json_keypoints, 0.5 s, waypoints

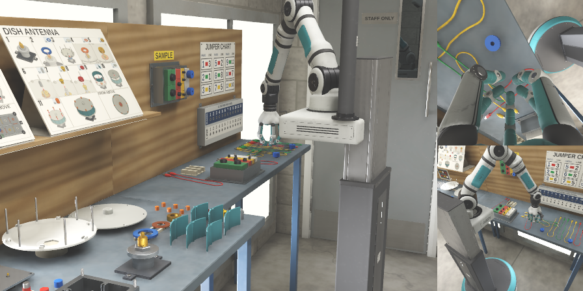R 412 -306 83, 0 0 -100, -9 100 0, 28, tips 0 -27 145, 19 -6 143, 12 16 143, -12 16 144, -19 -6 143. Base. Camera -515 1938 540, 46 -87 -19, -88 -47 0
{"arm": {"points": [412.7, -305.1, 203.0, 414.4, -329.7, 83.1, 410.0, -281.6, 82.9], "thumb": [0.0, -27.3, 144.7], "index": [18.6, -5.8, 143.3], "middle": [11.5, 15.8, 143.4], "ring": [-11.5, 15.9, 143.7], "little": [-18.5, -5.9, 143.4]}, "base": [0.0, 0.0, 0.000]}

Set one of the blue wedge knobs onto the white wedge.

{"arm": {"points": [408.0, -387.8, 177.1, 411.1, -417.0, 57.1, 405.3, -357.8, 57.2], "thumb": [0.0, -28.6, 146.6], "index": [26.6, -8.5, 146.3], "middle": [15.8, 22.4, 146.5], "ring": [-16.7, 22.5, 146.8], "little": [-26.4, -8.6, 146.5]}, "base": [0.1, 0.0, 0.000]}
